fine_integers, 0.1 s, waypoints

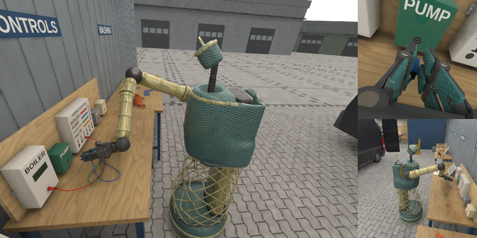R 785 208 93, 93 3 -36, 4 -100 1, 13. Base. Camera 321 960 753, -7 -88 -47, -100 5 6
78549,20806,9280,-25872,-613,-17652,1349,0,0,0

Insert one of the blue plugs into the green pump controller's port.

79268,20967,8488,-25835,-640,-17619,0,-20,1,5
